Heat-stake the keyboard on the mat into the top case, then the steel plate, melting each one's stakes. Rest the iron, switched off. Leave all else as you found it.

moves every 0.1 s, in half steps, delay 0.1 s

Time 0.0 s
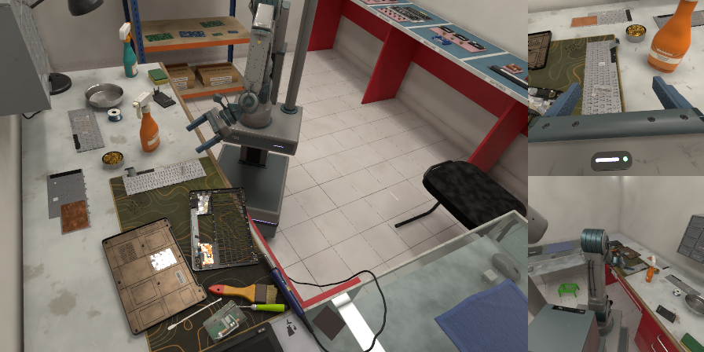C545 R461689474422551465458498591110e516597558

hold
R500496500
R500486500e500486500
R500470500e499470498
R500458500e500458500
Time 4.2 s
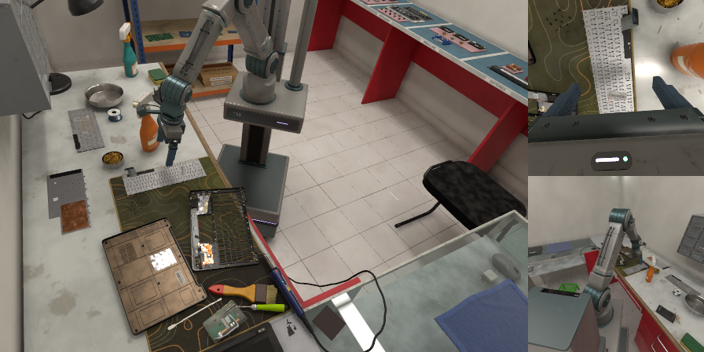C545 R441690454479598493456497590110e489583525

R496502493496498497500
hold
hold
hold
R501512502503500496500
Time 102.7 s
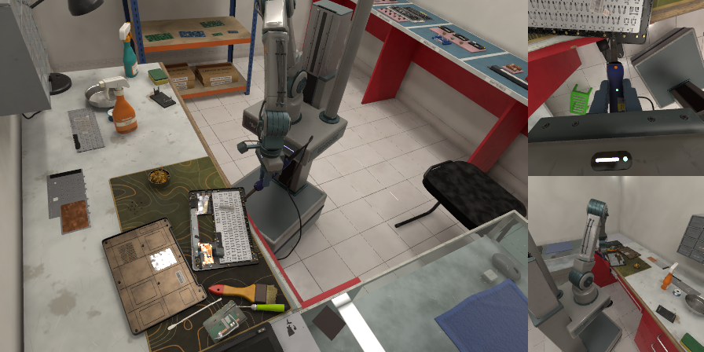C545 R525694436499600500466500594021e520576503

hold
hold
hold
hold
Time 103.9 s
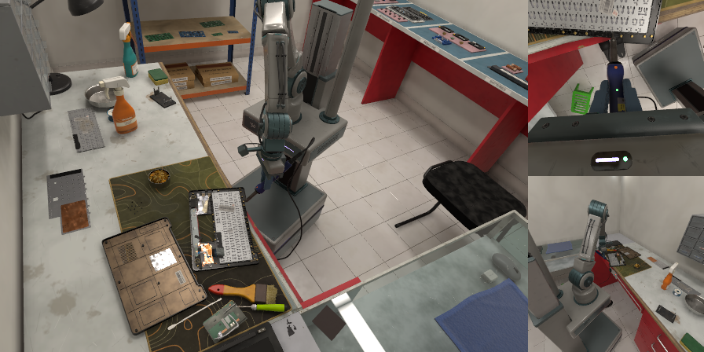C545 R526693432500600500466500594021e519578500

R500504500
hold
hold
hold
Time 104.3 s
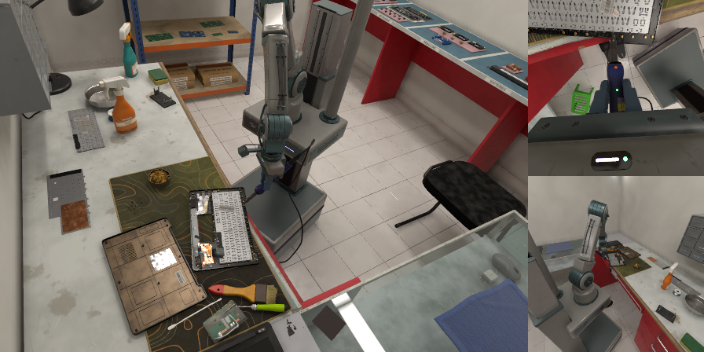C545 R526694432499600500466500594021e520578500

hold
hold
hold
hold
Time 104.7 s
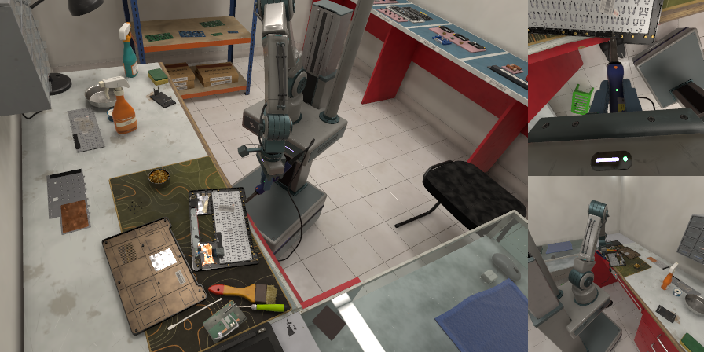C545 R526694432499600500466500594021e520578500

hold
hold
hold
hold
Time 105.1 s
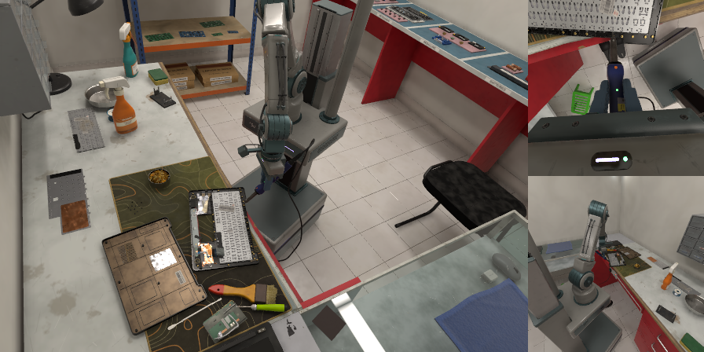C545 R526694432500600500466500594021e519578500

hold
hold
hold
hold
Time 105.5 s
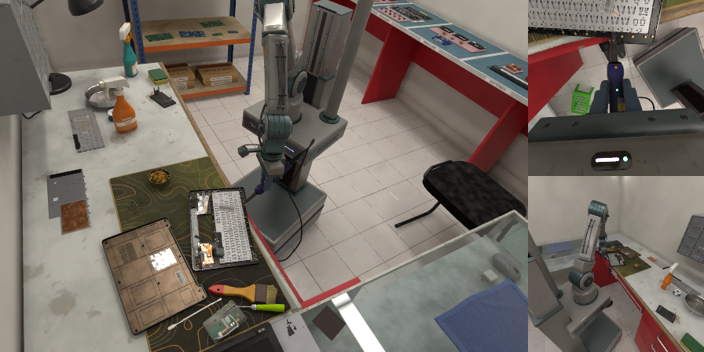C545 R526694432500600500466500594021e519578500

hold
hold
hold
hold
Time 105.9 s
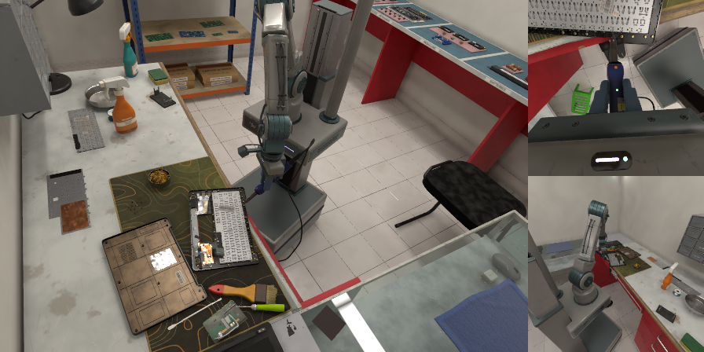C545 R526694432500600500466500594021e519578500

R501500502
R501502502
hold
hold
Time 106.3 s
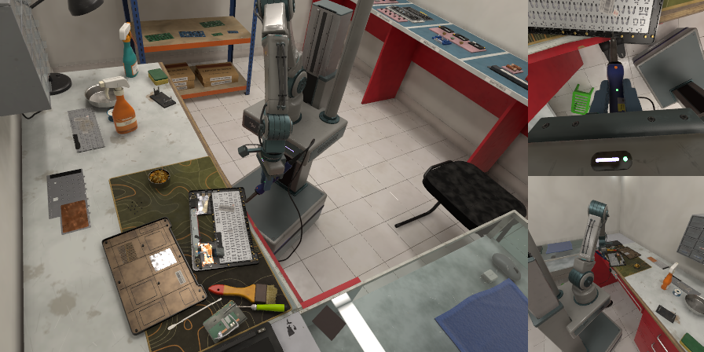C545 R526694432499600500466500594021e520578500

hold
hold
hold
hold
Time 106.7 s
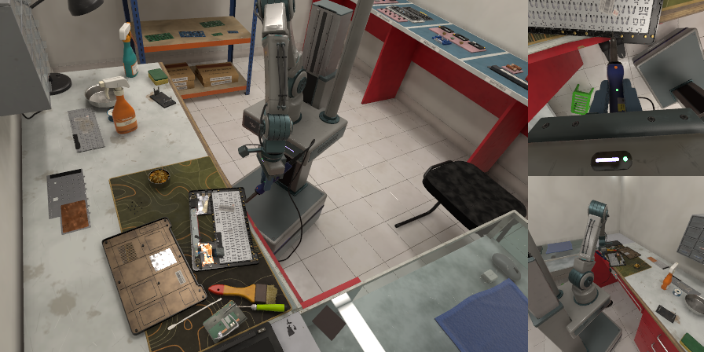C545 R526694432499600500466500594021e520578500

hold
hold
hold
hold
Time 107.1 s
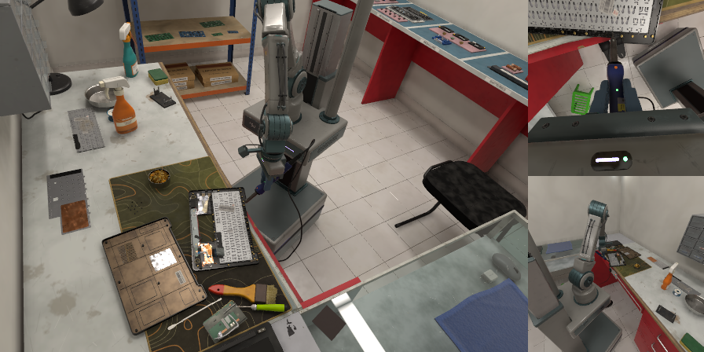C545 R526694432499600500466500594021e520578500

hold
hold
hold
R500492500
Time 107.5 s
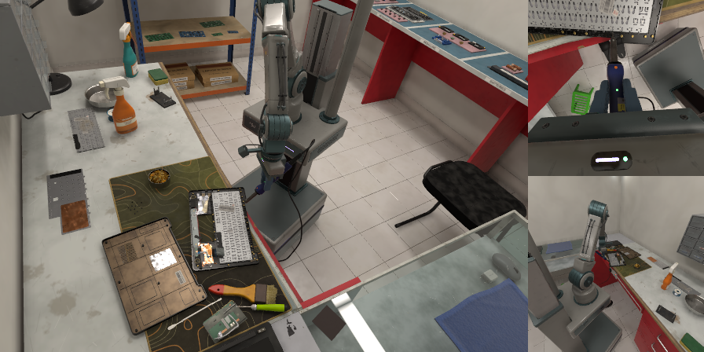C545 R526694432499600500466500594021e520578500

R498484501
R494472502
R484464506500502500500
R458466509500504500500
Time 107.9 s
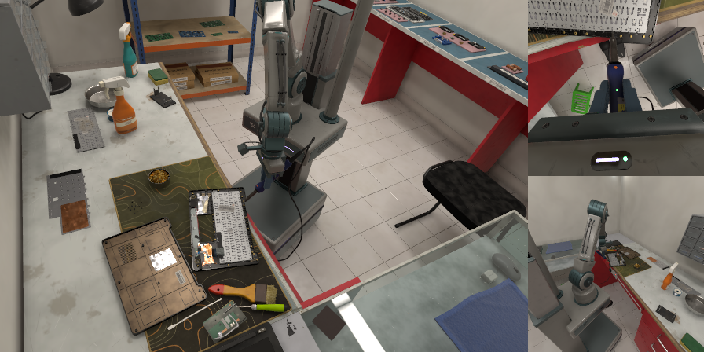C545 R525690432500600500466500594021e520576503

R432476515500506500500
R410484520500508500500
R400488523500508500500
R395488524501510502500
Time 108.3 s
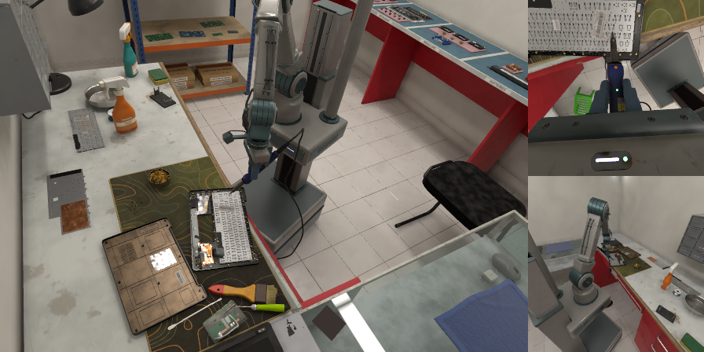C545 R510685436500600499471500596021e516575509

R394490525501510502500
R395490524500510500500
R395490524500510500500
R395488524500508503500
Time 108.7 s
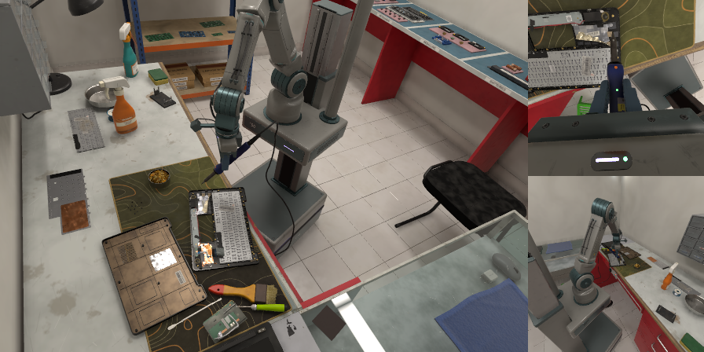C545 R486683441499600500478500598021e509576513

R395488524500508503500
R400488523500510500500
R408490521500508500500
R432492515500506500500
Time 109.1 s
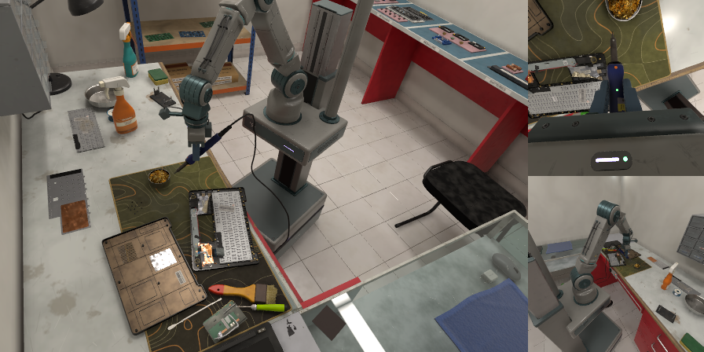C545 R467681446498600500484500599021e503578515

R459496507
R481498502501502502500
R494498502
hold
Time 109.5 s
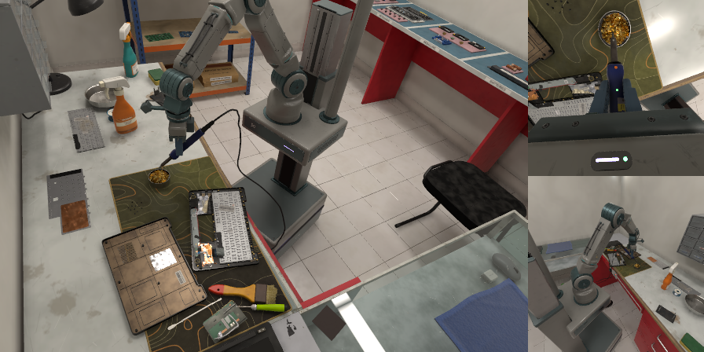C545 R456680448498600500487500599021e499580515

hold
hold
hold
hold
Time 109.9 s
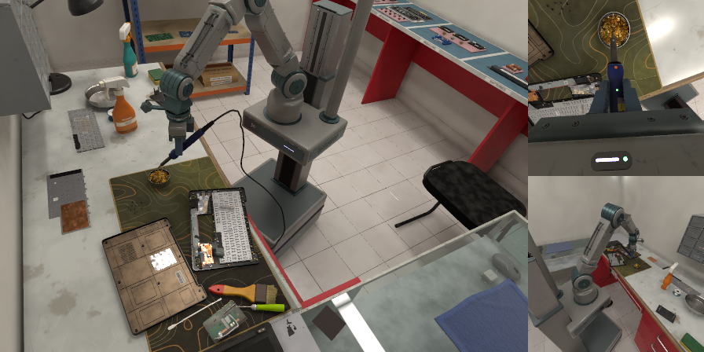C545 R456680448498600500487500599021e499580515

hold
hold
hold
hold
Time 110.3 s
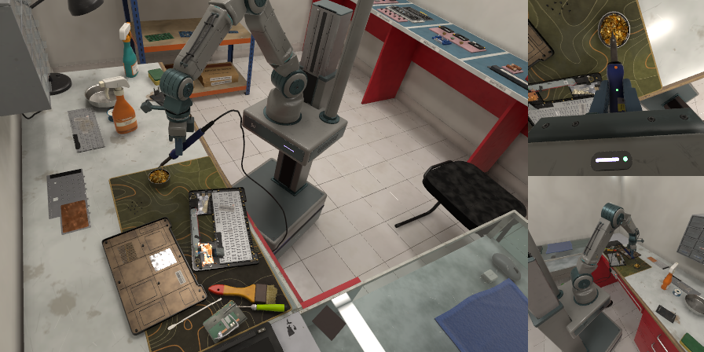C545 R456680448498600500487500599021e499580515

hold
hold
hold
hold
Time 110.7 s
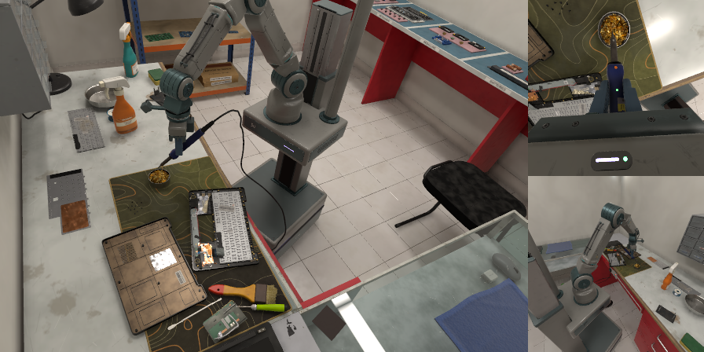C545 R456680448498600500487500599021e499580515

hold
R501508502
R500516503
R498522501
R498522501
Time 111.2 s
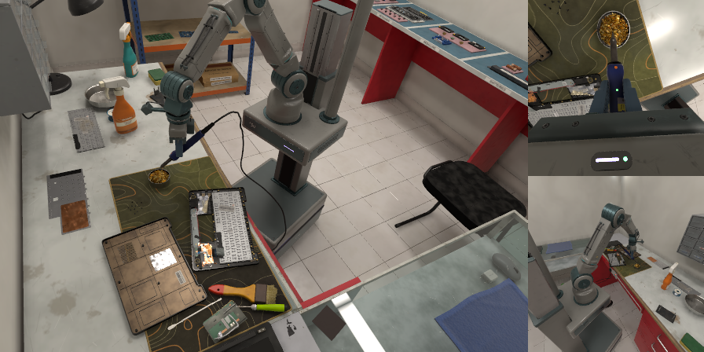C545 R456682448498600500487500599021e498580515

R498518501
R500512500
R500508500
hold
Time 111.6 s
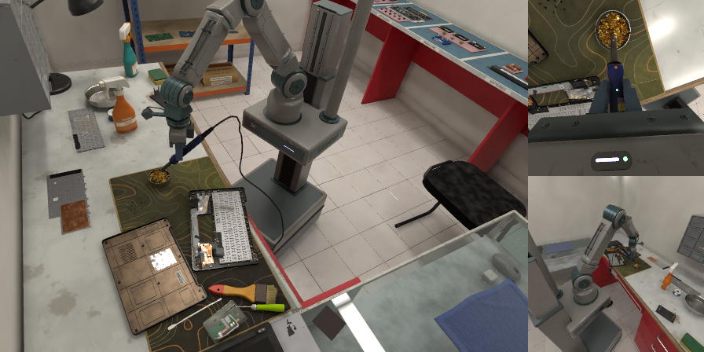C545 R456686448498600500487500599021e497582514

hold
hold
hold
R500502500
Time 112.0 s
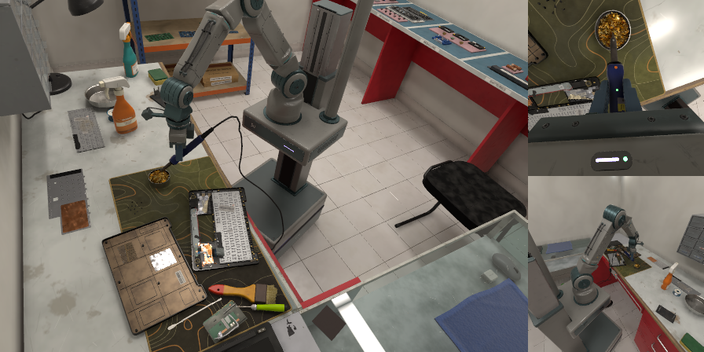C545 R456686448498600500487500599021e497582514

hold
hold
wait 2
R502502496
R502502493
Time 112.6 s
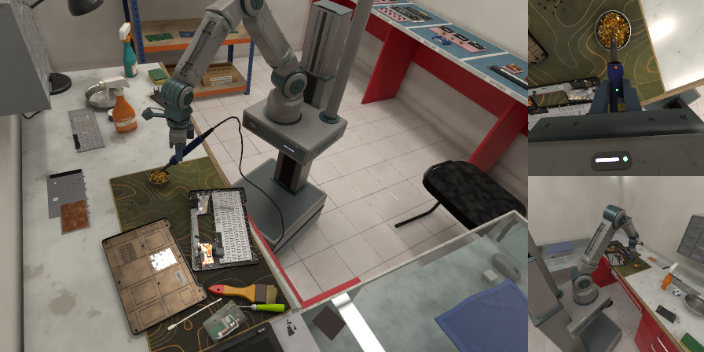C545 R456687448497600500487500599021e497582513

R501500502
R499500511
R499500506
R501500492
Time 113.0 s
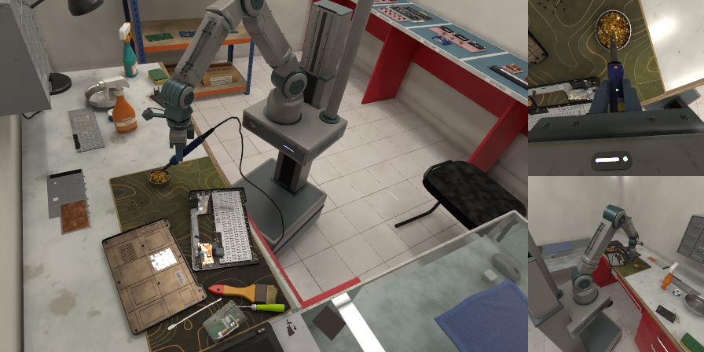C545 R456687449497600500487500599021e497582514

R502500496
R500500510
R501500504
R501500492
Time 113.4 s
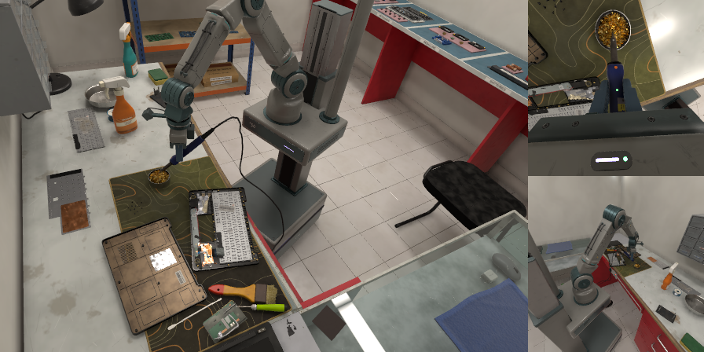C545 R456687449497600500487500599021e497581514

R499500496
R499500508
R500500503
R502500490
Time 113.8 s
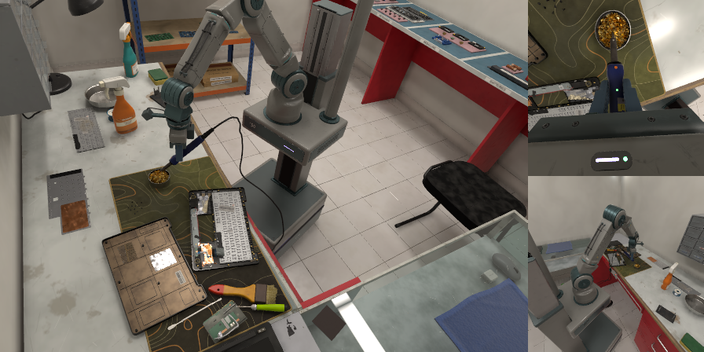C545 R456687449497600500487500599021e497582514

R500500497
R499500511
R499500508
R500500497
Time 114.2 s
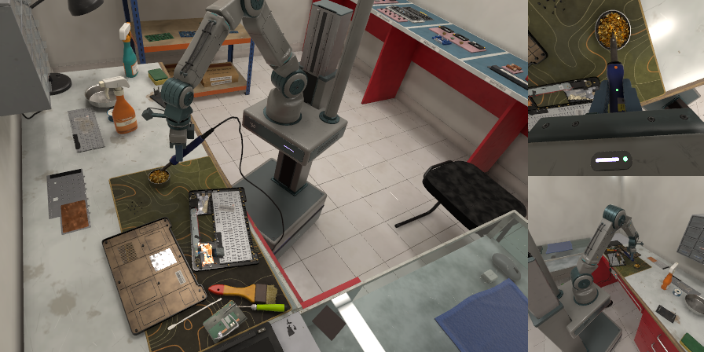C545 R456687449497600500487500599021e497581514

hold
hold
hold
R502494499
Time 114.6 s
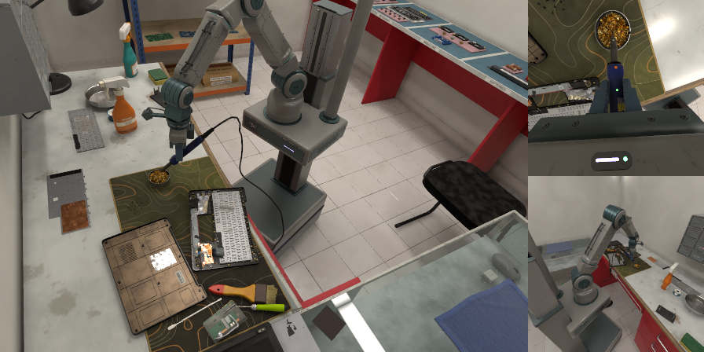C545 R456687449497600500487500599021e497582514

R502484499
R504472499
R513466497
R538474489500496497500
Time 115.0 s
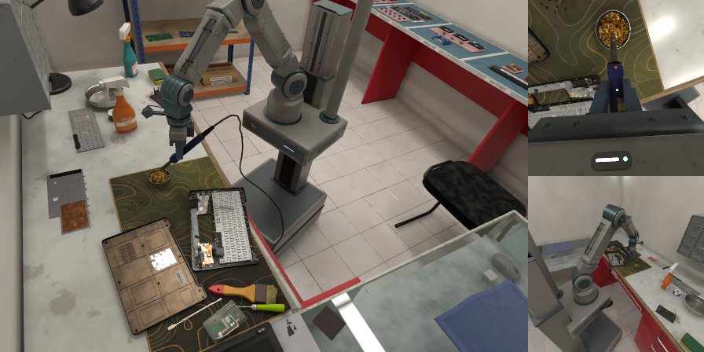C545 R457683448498600500487500599021e499580515

R564486481500494497500
R588500474500492497500
R602508470500490497500
R605512470500490497500
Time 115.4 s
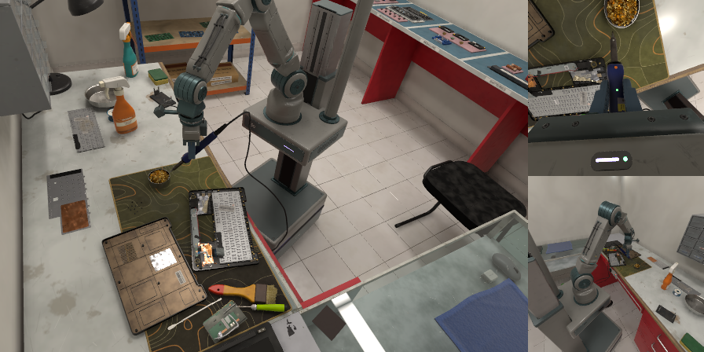C545 R469680445499600500484500599021e504578514

R606512472500490497500
R608512471502492496500
R607512469502492496500
R605512468500490497500
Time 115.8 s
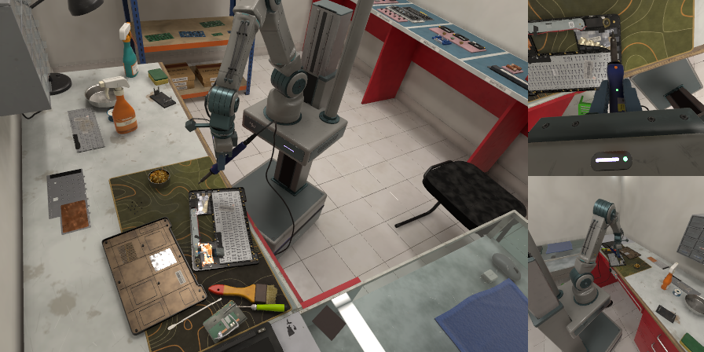C545 R492683438501600500477500597021e510576510

R605512470500490497500
R601512471500490497500
R592512473500492497500
R572514480500494497500
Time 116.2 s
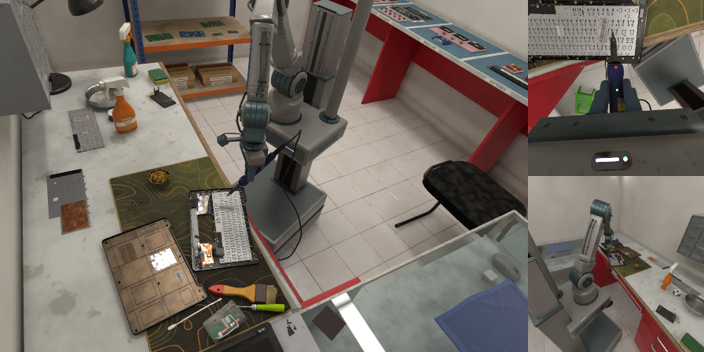C545 R515686431502600501470500595021e516577504

R547514487500496497500
R523516494
R507516496
R500512500
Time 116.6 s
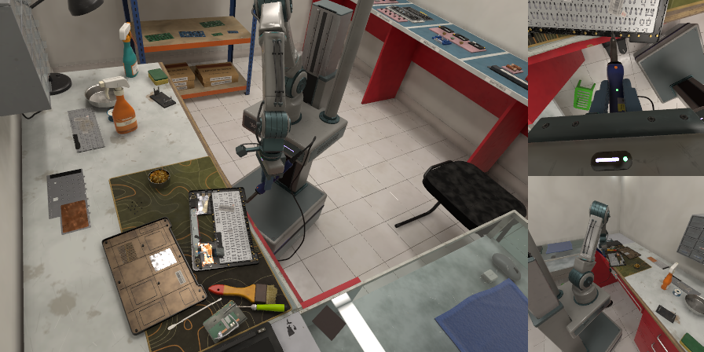C545 R527689428503600501467500594021e518579499

R498506501
R498502501
hold
hold
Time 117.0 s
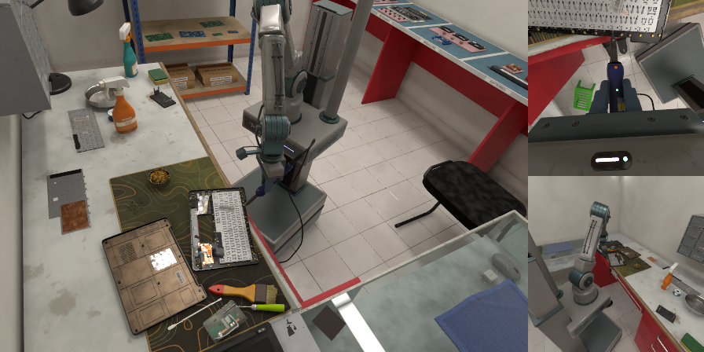C545 R527691428503600501467500594021e517579498

hold
hold
hold
hold
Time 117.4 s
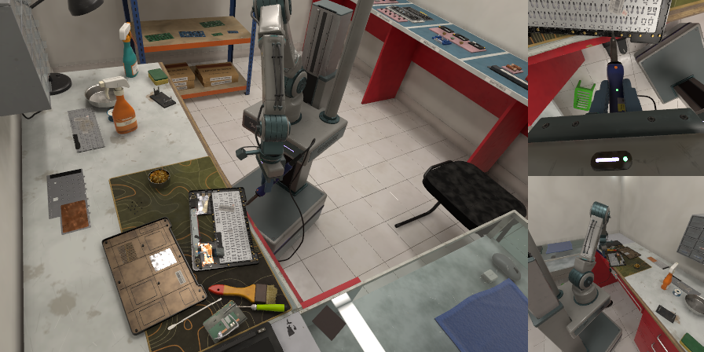C545 R527691428503600501467500594021e517579498

hold
hold
hold
R500504500
R500508500
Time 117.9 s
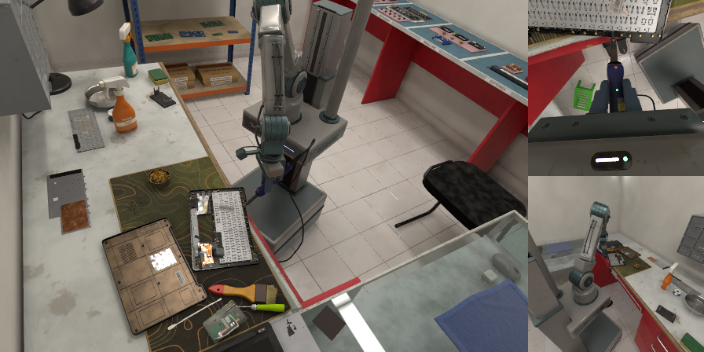C545 R527692428503600501467500594021e517580498

R500508500
hold
R501502502
R501502502
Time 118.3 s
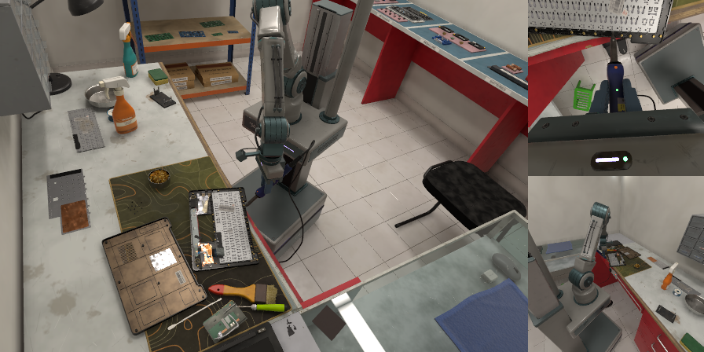C545 R527693428503600501467500594021e517580498

R500502500
hold
hold
hold
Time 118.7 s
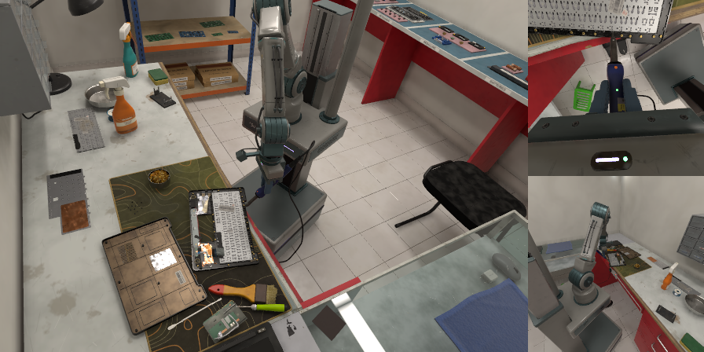C545 R527693428503600501467500594021e517580497

hold
hold
hold
hold
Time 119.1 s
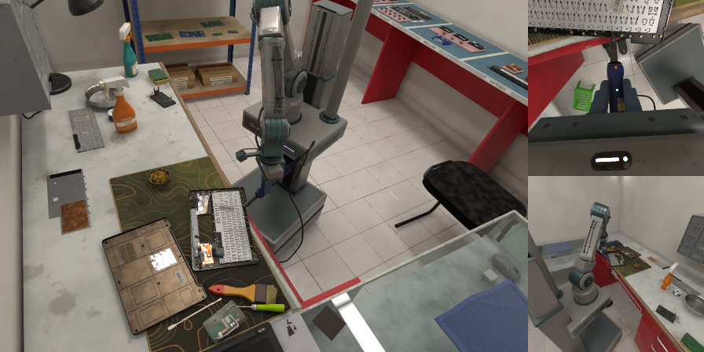C545 R527693428503600501467500594021e517580497

hold
hold
hold
hold
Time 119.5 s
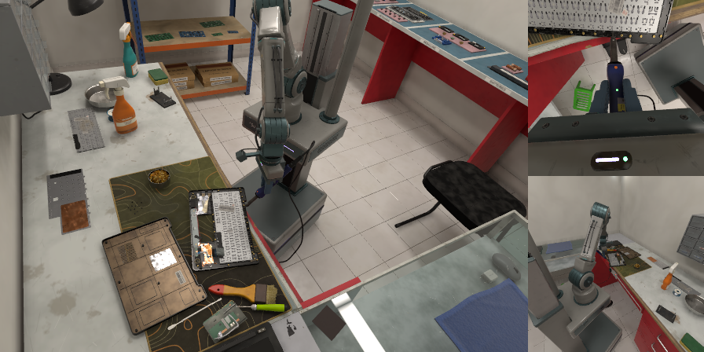C545 R527693428503600501467500594021e517580497

hold
R500500500
R500502500
hold
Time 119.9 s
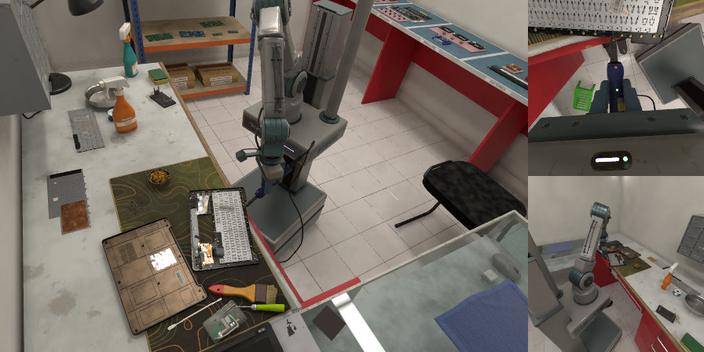C545 R527693428503600501467500594021e517580497

hold
hold
hold
hold
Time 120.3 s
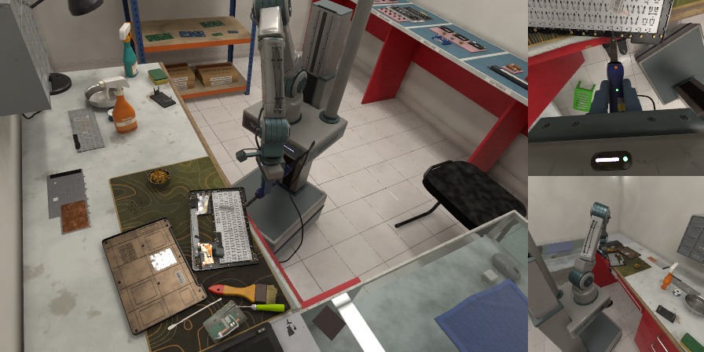C545 R527693428503600501467500594021e517580497

hold
R500496500
R502492499
R504492486
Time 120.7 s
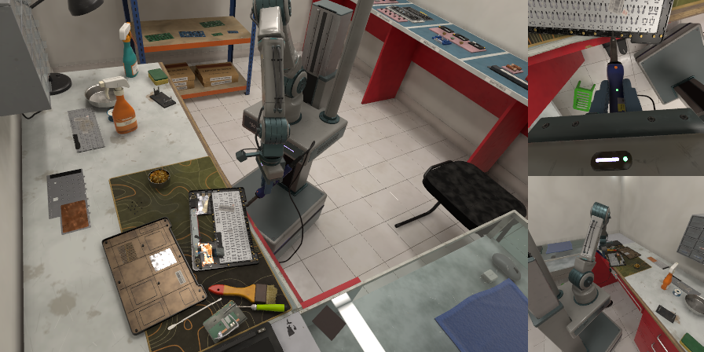C545 R527693428503600501467500594021e517580497

R505496475
R503502479
R501502492
R500502500
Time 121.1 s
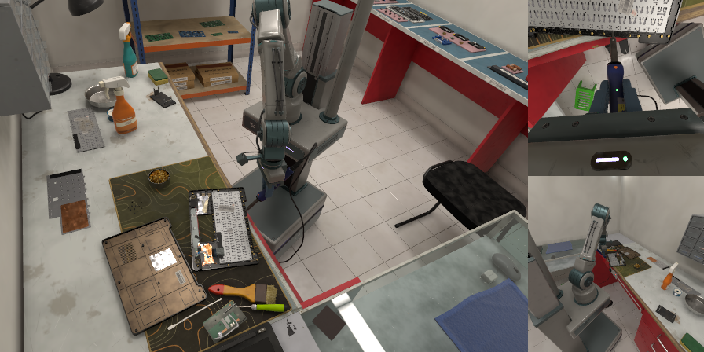C545 R527693424503600501467500594021e517582495

R500504500
hold
hold
hold
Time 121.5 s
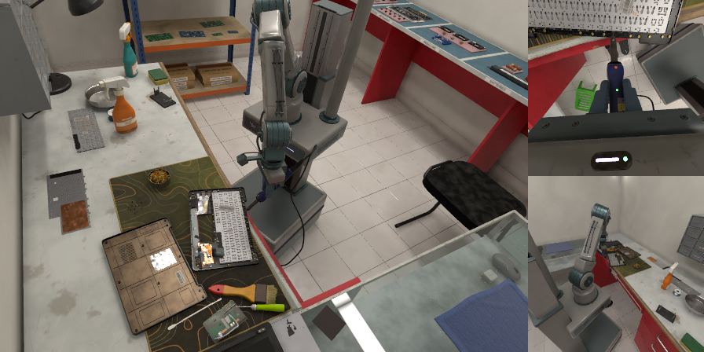C545 R527693424503600501467500594021e517582495

hold
hold
hold
hold
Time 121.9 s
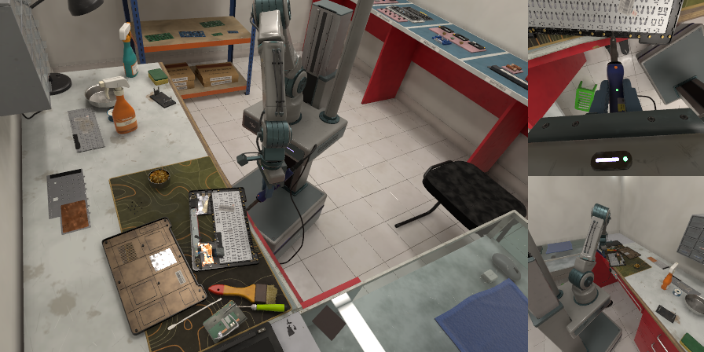C545 R527693424503600501467500594021e517582495

hold
hold
hold
hold
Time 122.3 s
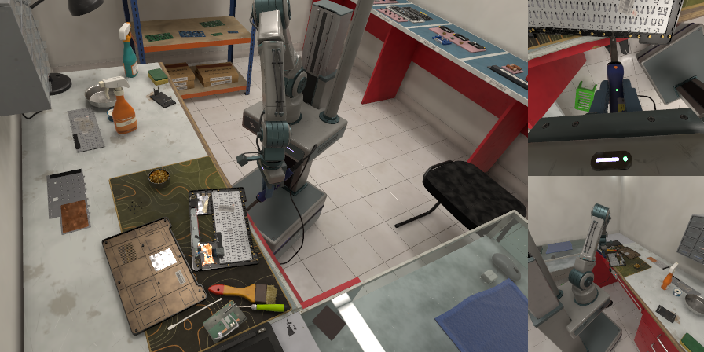C545 R527693424503600501467500594021e517582495

hold
hold
hold
hold
